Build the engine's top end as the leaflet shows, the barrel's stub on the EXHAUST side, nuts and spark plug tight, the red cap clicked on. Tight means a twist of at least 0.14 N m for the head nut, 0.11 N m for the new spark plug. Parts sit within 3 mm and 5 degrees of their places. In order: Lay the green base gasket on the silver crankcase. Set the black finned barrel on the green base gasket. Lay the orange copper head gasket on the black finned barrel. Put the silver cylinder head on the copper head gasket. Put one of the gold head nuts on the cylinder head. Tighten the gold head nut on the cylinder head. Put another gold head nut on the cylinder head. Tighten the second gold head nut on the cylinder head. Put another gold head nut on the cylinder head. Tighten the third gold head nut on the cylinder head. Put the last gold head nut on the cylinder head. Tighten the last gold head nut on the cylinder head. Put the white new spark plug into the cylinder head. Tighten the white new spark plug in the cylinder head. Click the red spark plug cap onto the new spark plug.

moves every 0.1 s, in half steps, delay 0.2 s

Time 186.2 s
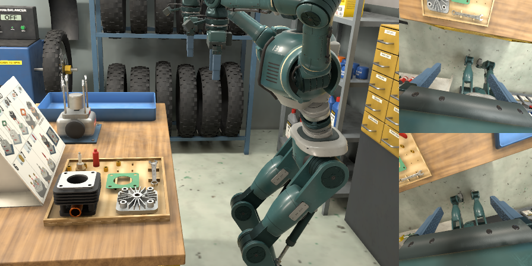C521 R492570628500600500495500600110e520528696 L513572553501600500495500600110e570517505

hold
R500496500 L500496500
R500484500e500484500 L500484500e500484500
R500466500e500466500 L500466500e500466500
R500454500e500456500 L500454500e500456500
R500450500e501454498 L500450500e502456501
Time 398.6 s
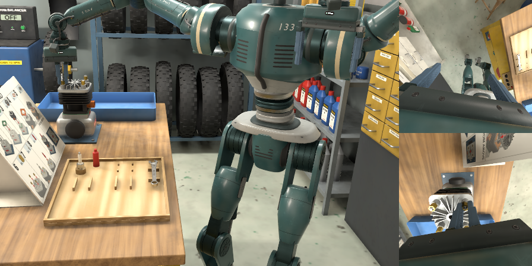C521 R376600623499600501405500468012e446521638 L571548478500600500413500550110e643493499

hold
hold
R500492500
R500476500
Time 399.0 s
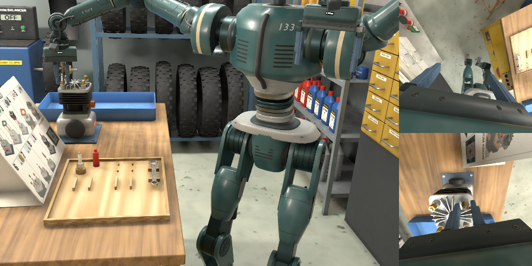C521 R376600623499600501405500469024e446521638 L571548478500600500413500550110e643493499

R500466500
R500464500
R500470500
R500480500
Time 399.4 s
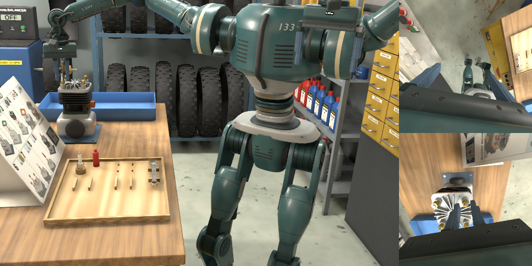C521 R376596623499600501405500469024e447519638 L571548478500600500413500550110e643493499

R500488500
R500492500
hold
R500498500
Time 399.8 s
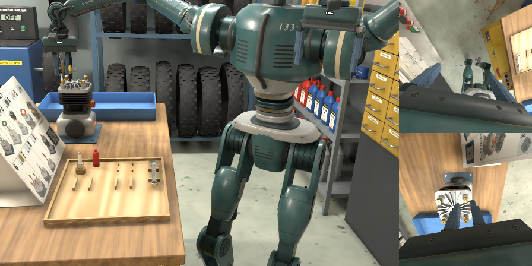C521 R376591623499600501405500469024e447517638 L571548478500600500413500550110e643493499

hold
hold
hold
Re500508507
Re500520517
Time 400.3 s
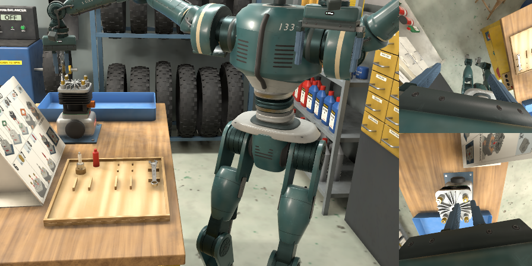C521 R376590623499600501405500469024e448516638 L571548478500600500413500550110e643493499

Re501530523
Re501534523
Re501534520
R500500497e500534517
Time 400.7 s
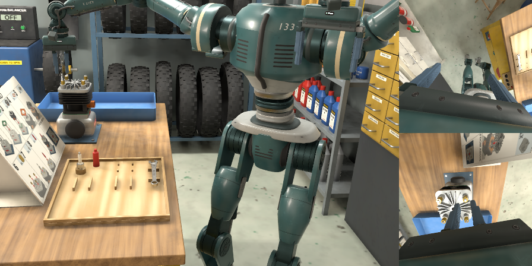C521 R376590623499600501405500469024e448520641 L571548478500600500413500550110e643493499

R500500497500498500500e500532514
Re499530512
Re502528511
R500500500e499530509
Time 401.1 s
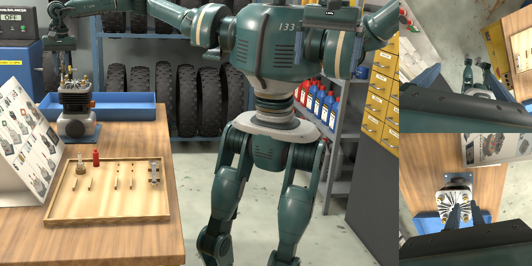C521 R376590623499600500405500469024e448527645 L571548478500600501413500550110e643493499

R498498499e498530506
Re499526504
Re499526504
Re498526503
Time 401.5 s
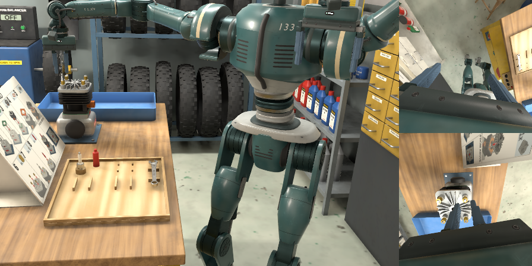C521 R376590623499600500405500469024e448534647 L571548478500600500413500550110e643493499

hold
hold
R500498500
hold
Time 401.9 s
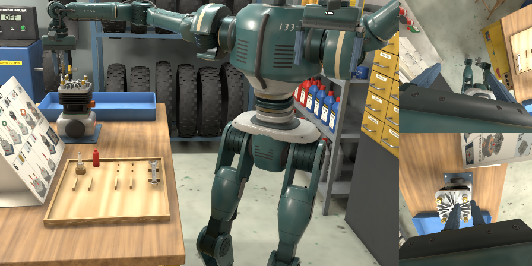C521 R376591623500600500405500469024e447538647 L571548478500600500413500550110e643493499

R500500500
R502502497500496500500
R511502478500482500500
R521502456500464500500
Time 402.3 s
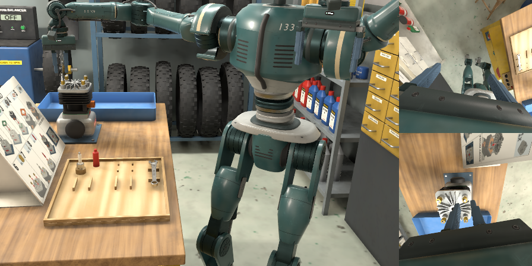C521 R376590623500600500405500469024e447538647 L571548478500600500413500550110e643493499

R533506428499440502500
R542512409499422502503
R546522400500410500500
R546532396500406500500
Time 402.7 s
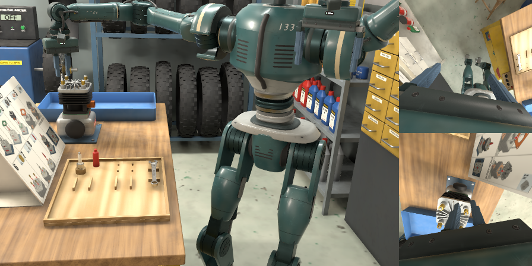C521 R381591614499600500417499445024e448538648 L571548478500600500413500550110e643493499

R545542397500406500500
R545550402498406499500
R543560408498408499500
R540566411499410502500
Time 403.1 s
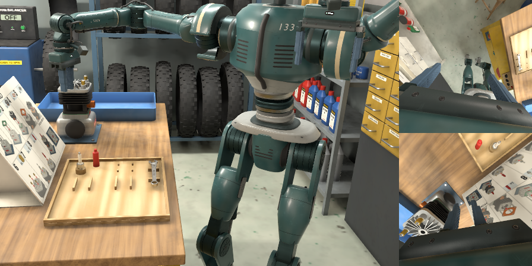C521 R391599589499600500480500402027e444540644 L571548478500600500413500550110e643493499

R542568409499408502500
R540566411500408500503
R541566414500410500500
R540564416498412499500e479540439
